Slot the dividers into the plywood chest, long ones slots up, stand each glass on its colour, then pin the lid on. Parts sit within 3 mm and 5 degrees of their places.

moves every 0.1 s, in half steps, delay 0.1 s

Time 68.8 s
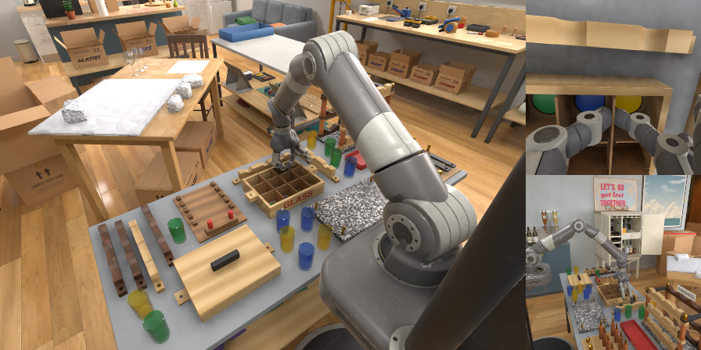C538 R517676496509599505583490555000t500488675i530605672m500508677r470595676e533546418

R500500500t500504499i500501499m500494498
R500498500t500499500i500501500m500501500
Rt500498500m500502500
Rt500497499i500502499m500503499
Rt500496499m500503499
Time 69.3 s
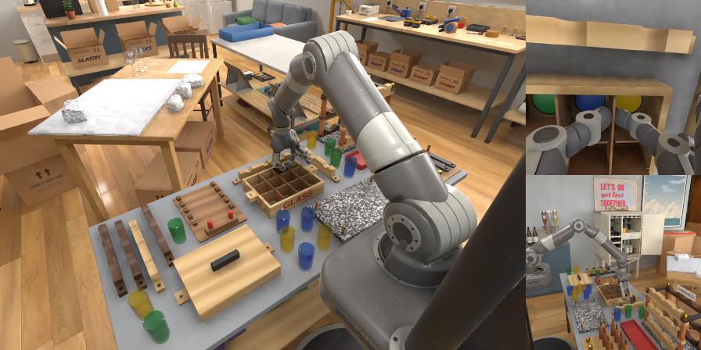C538 R517676496509599505583490555001t500486675i530604673m500510678r470595676e533546418

Rt500496500m500504500r500502499
Rt500498501i500507495m500504501r500511494
Rt500499501i500513491m500503501r500519490
R500496500i500513490m500502501r500520488
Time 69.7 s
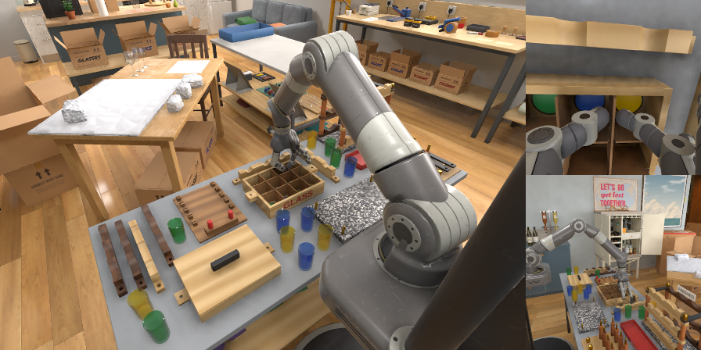C538 R517676496509599505583490555008t500482675i530606671m500514677r470597675e533546418

R500478500t500499500i500510492m500502500r500516489
R502456500t500496500i500508493m500505500r500507494
R515440504500504502500t500487500i500506495m500513500r500506495
R534438509498512502500t500480500i500504496m500520500
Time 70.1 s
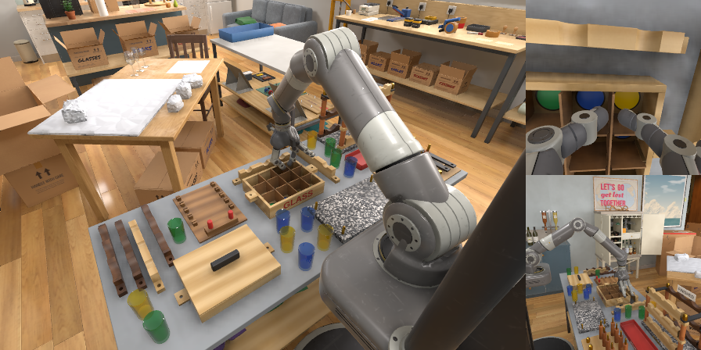C538 R517671496509599505583490555012t500481675i530620661m500516678r470615665e534543416

R564458523498522502500t500480500i500503498m500519500
R590482534498530502500m500513500r500505496
R606496538497534505500t500493500r500505496e554508529
R612498537497536505500r500505496
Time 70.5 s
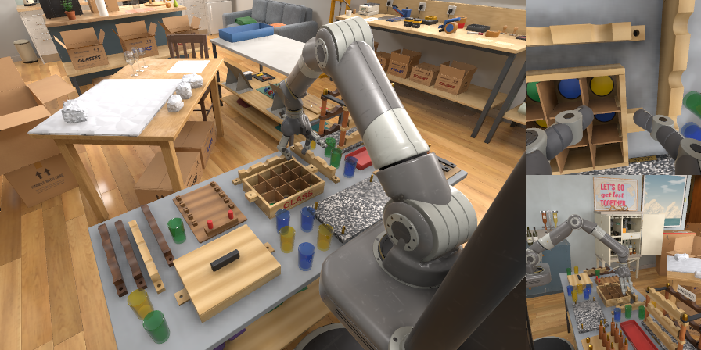C538 R530662500508600504591491541052t500462676i530625657m500537678r470618663e541540416

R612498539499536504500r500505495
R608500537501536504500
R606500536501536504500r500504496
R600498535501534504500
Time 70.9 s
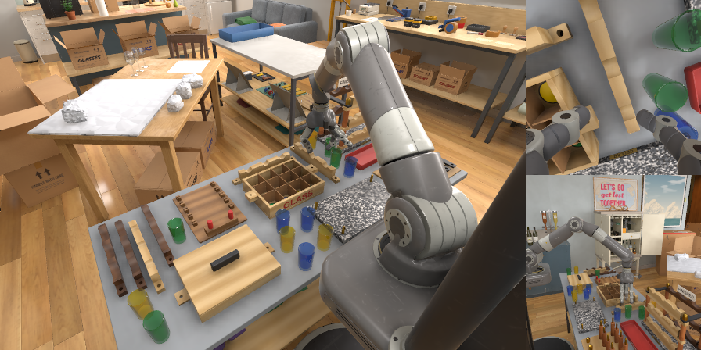C538 R555662509505600500599495515056t500459676i530625657m500539678r470621660e553543423

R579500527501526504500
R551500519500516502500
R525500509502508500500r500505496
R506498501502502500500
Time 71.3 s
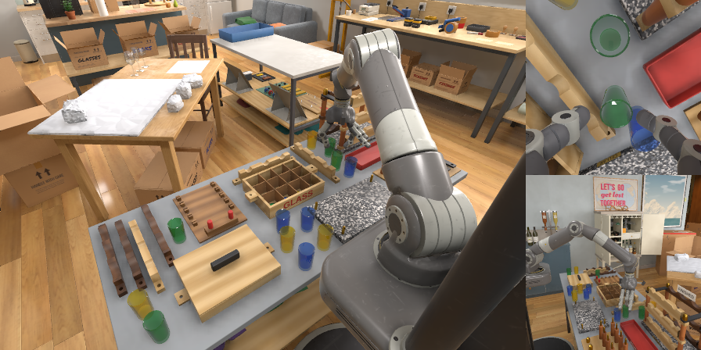C538 R572662515502600499600498494056t500459676i530625657m500539678r470621660e561548428

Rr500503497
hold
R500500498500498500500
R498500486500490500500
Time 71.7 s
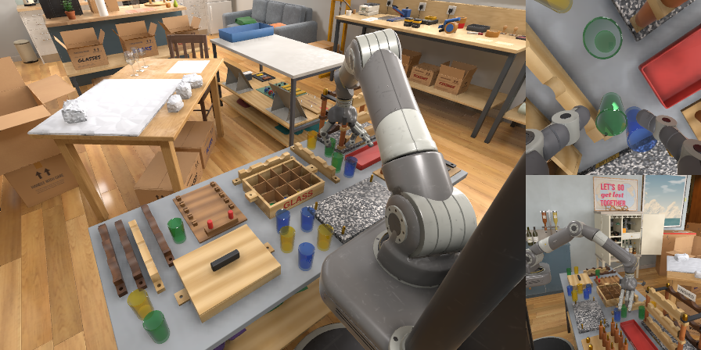C538 R573662515502600500600498493056t500459676i530625657m500539678r470625657e561548428

R498498472500480500500
R497498466500478498500
R498498468500480498500
R497500480500488500500
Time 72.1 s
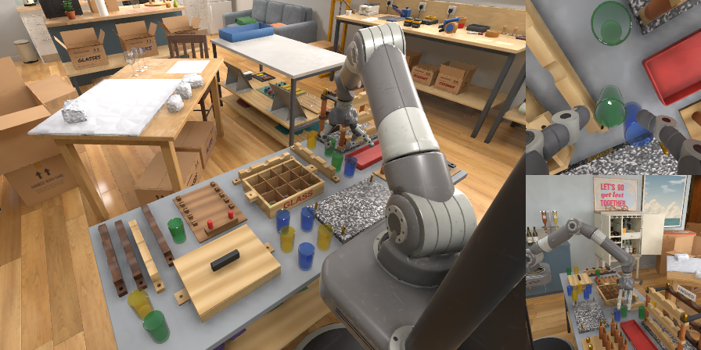C538 R573661510502600500600498505056t500459676i530625657m500539678r470625657e561543425

hold
hold
hold
R500522500
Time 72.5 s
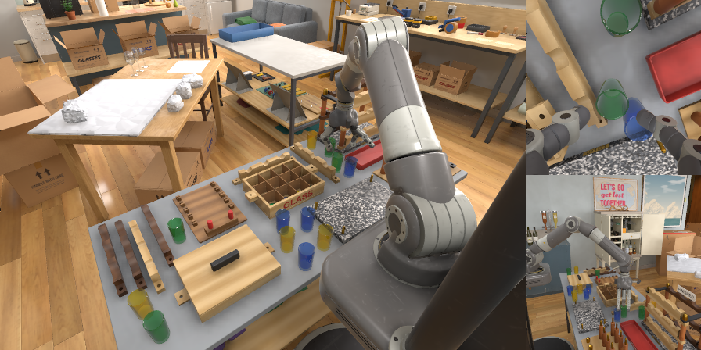C538 R572661508502600501599498511056t500459676i530625657m500539678r470625657e562541423

R500542500
R500548502498500500500
R500540502t500504500m500496500
R500524500t500505500m500495500
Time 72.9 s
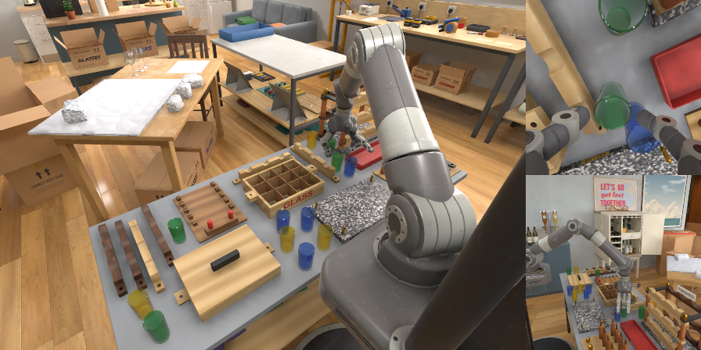C538 R572669508502600500599498511056t500459676i530625657m500539678r470625657e562545426

R500508498m500495500
Rt500505500m500495500
Rt500505500m500495500
R500500500t500505500m500495500
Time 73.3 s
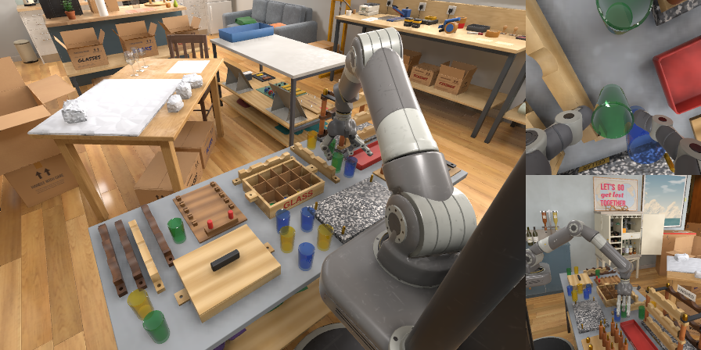C538 R573672508502600500599498511047t500464676i530625657m500534678r470625657e562547427

Rt500502499m500496499r500499501
Rt500507498i500496503m500488496r500495505
Rt500512496i500493506m500479493r500493506
R500496500t500515496i500493506m500478493r500493506
R500476500t500515496i500492506r500492506
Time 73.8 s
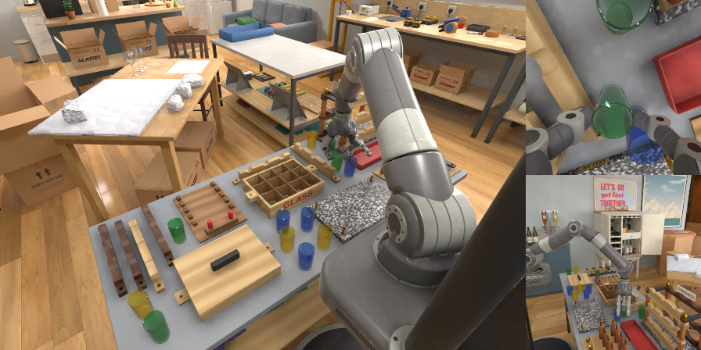C538 R573672508502600500599498511042t500466676i530621660m500531677r470621660e562547427

R500452500i500492506r500492506
R500424500i500492506r500492506
R497404496i500492505r500492505e504454467
R484412484500504500500i500492505r500492505e499452462
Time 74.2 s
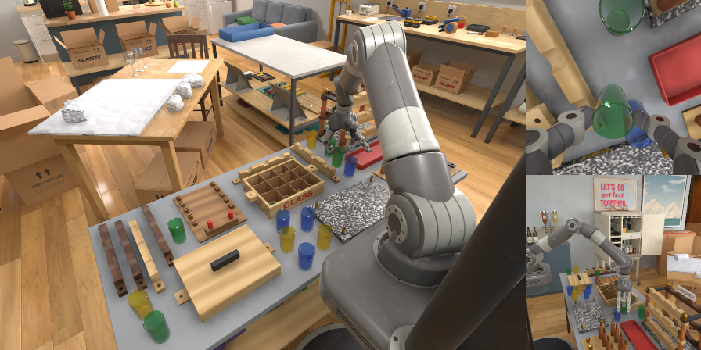C538 R573662508502600500599498511041t500466675i530612667m500531677r470612667e561542424

R469436468500508500500i500492505r500493504
R446466447500514500500i500492505r500492504
R427488427498520500500
R420498418498522498500i500496502r500494503
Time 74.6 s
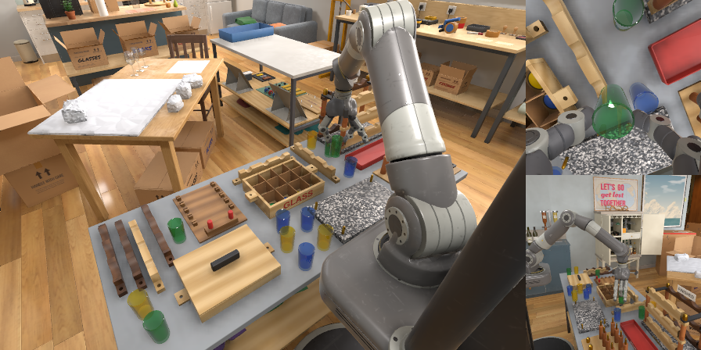C538 R566648501502600501600498504041t500466675i530603673m500531677r470603672e559531414

R420500418500522498500r500494503
R422502420500520500500
R429504425498520500500i500499500
R448512447498514500500
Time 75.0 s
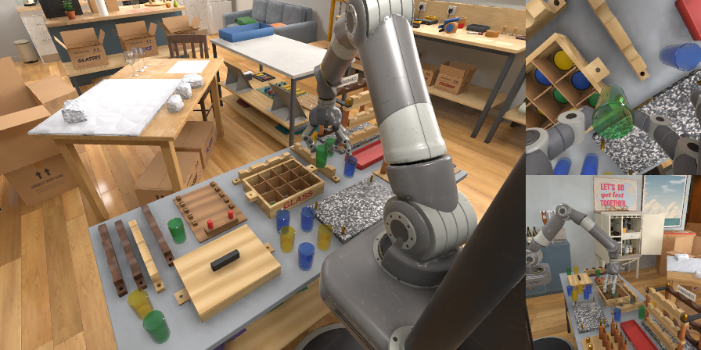C538 R548648483502600500599498487041t500466675i530599675m500531677r470596676e549522401

R468520470500508500500i500498501
R486516486i500497501
R497506496
hold
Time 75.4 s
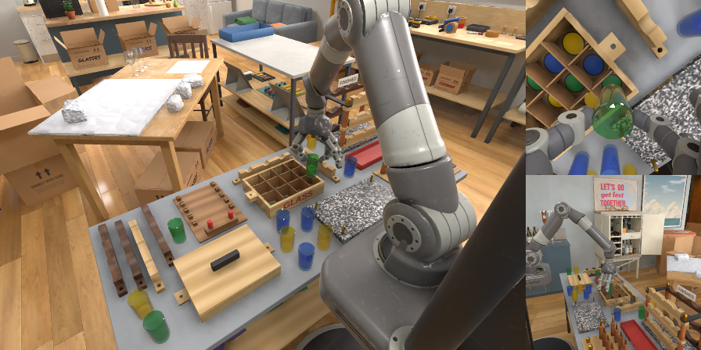C538 R540651474503600500598497480041t500466675i530597676m500531677r470595676e545520397

hold
R500524502498500500500
R500552502
R500570502
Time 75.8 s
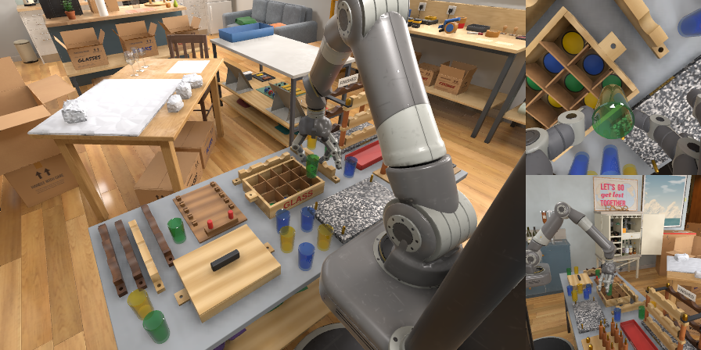C538 R540653474502600499598498480041t500466675i530595676m500531677r470595676e545521399

R500574500500500502500
R500556498e500524530
R500532500t500511498m500484496e502514518
R500514500t500504499m500494499e501506508
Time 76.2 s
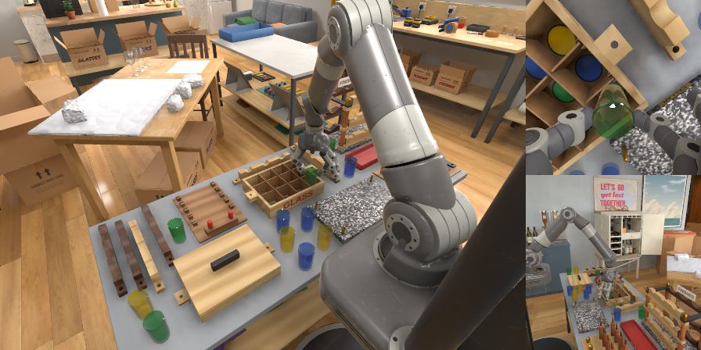C538 R540668475502600499598498480041t500466675i530595676m500531677r470595676e543528407

R500504498t500499500m500501500
R500500498t500498500m500502500
Rt500497500m500503500
Rt500496500m500503500
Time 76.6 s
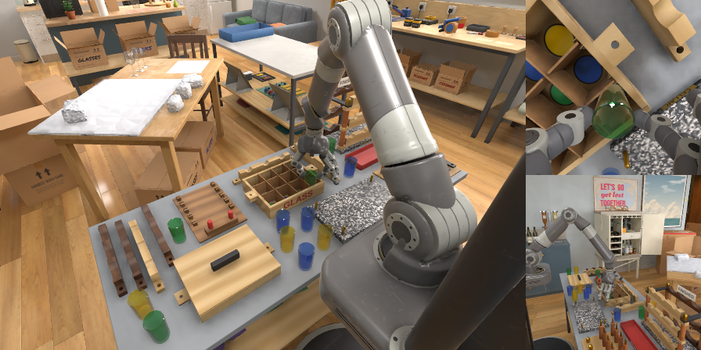C538 R540670474502600499598498480045t500465676i530595676m500533678r470595676e544529408

Rt500494500i500514492m500505500r500514492
Ri500517491r500519489
Rt500497500i500517490r500520488
R500496500i500515490r500517488
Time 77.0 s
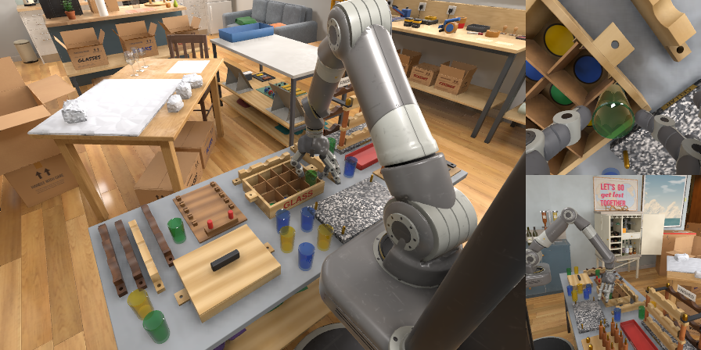C538 R540670474502600499598498480054t500460676i530605671m500537678r470605671e543529408

R502476502i500513490m500501500r500512491
R505456503500498500500i500511492r500508493
R519456509500490500500
R537470521500480500500r500502498
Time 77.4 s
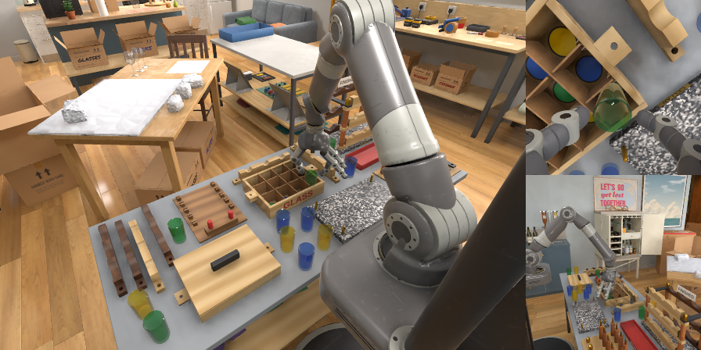C538 R540665475502600499598498480056t500459676i530621660m500539678r470623659e544526405

R568486537500464500500i500501499
R594496552500450498500
R605502558500446500500
R607502560500444500500
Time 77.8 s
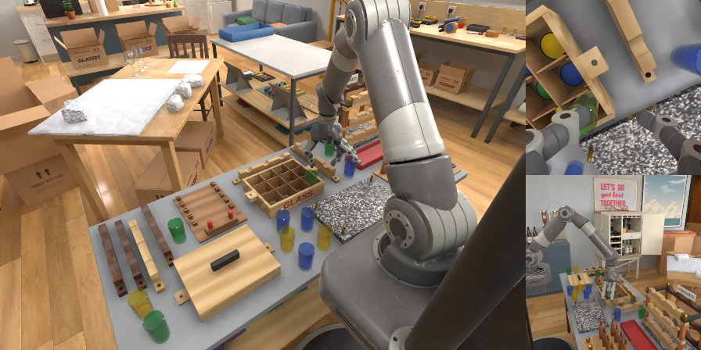C538 R554661483503600500600497507057t500459676i530624657m500539678r470625657e553526408

R607500558500444500500
R600500553500448500500
R578502542500458500500
R553502529502472500500
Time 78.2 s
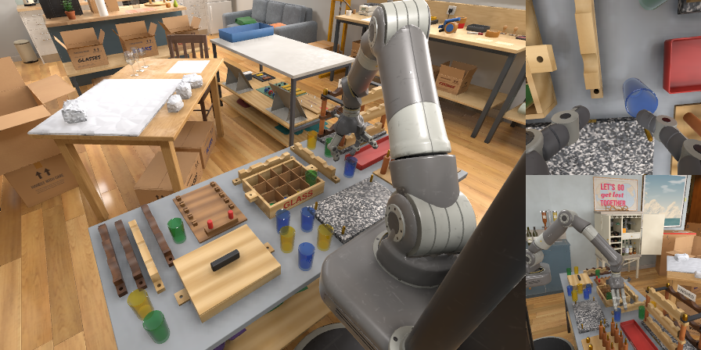C538 R578661495502600500588498547057t500459676i530625657m500539678r470625657e568532417

R524500515502486500500e525506505
R506498503
hold
hold
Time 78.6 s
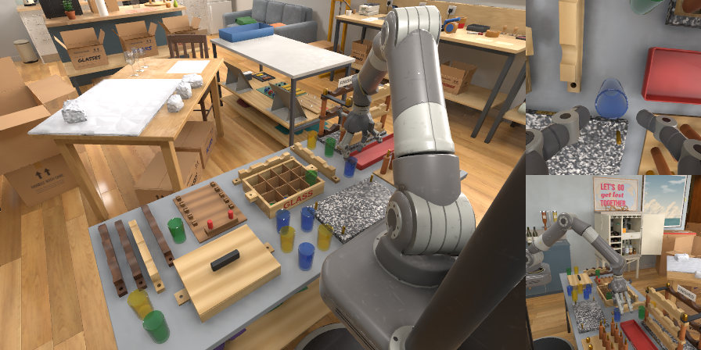C538 R585661499502600501581498559057t500459676i530625657m500539678r470625657e574535419

R500500500
hold
R500512500
R498532500
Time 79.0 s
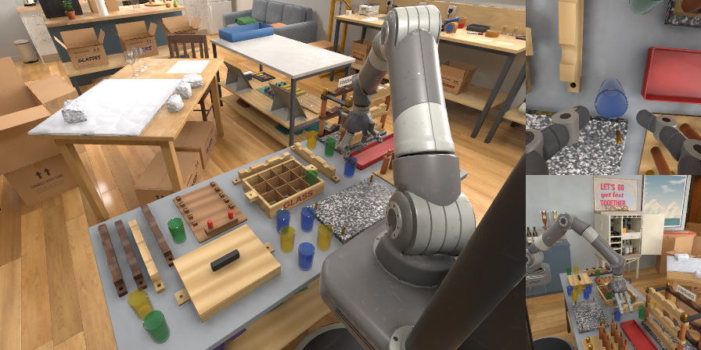C538 R585661500502600501581498559057t500459676i530625657m500539678r470625657e574535419

R498546500
R500546500
R502534498t500505500m500495500
R500516500
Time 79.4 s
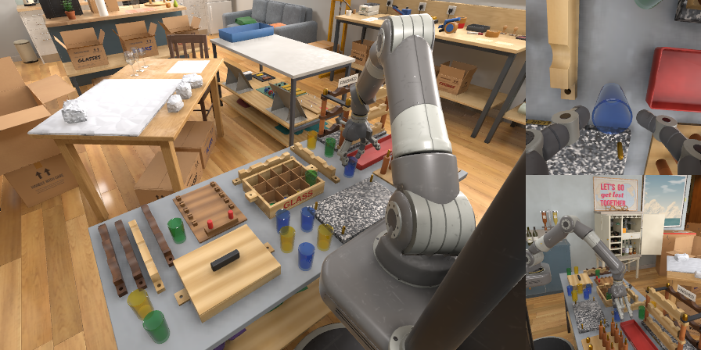C538 R585671500502600501581498559057t500459676i530625657m500539678r470625657e574539422

Rm500495500
Rt500505500m500495500
Rt500505500m500495500
Rt500501500m500499500
Rt500505499i500497503m500491498r500497503
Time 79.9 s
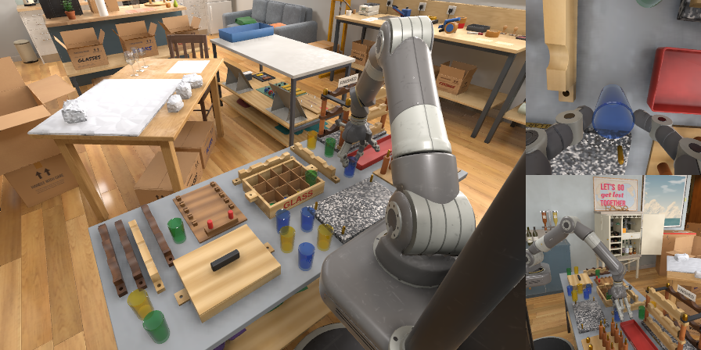C538 R585672500502600501581498559046t500465676i530625657m500533678r470625657e574540423

Rt500510497i500493506m500482495r500493506
Rt500514496i500493506m500477493r500493506
R500486498i500492506m500479493r500492506
R500462498t500515496i500492506m500478493r500492506
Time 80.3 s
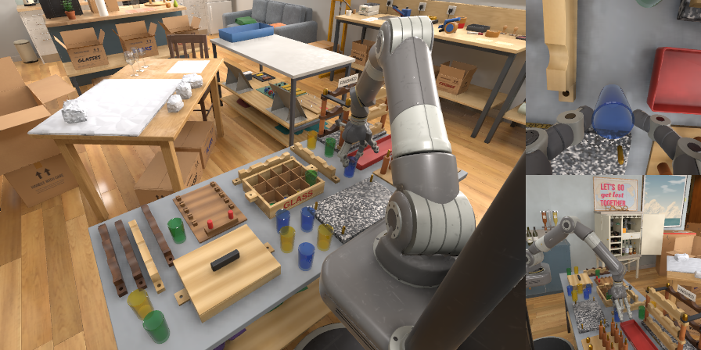C538 R585672499502600501581498559043t500465675i530619662m500531678r470619662e574540423

R500430500i500492506r500492506
R500400500i500492505r500492505
R490402497500498500500i500492505r500492505
R471430492500496500500i500492505r500492505
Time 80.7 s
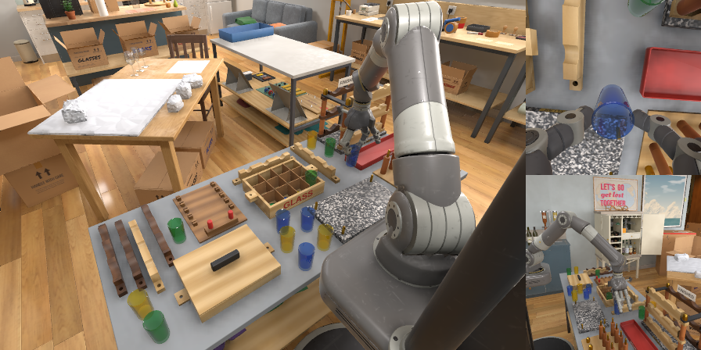C538 R585654499502600502581497559043t500465675i530609669m500531678r470609669e573533417

R444462488500492500500i500492505r500492505
R415484482498488500500i500493504r500492504
R391496475498478500500
R381498474500466498500
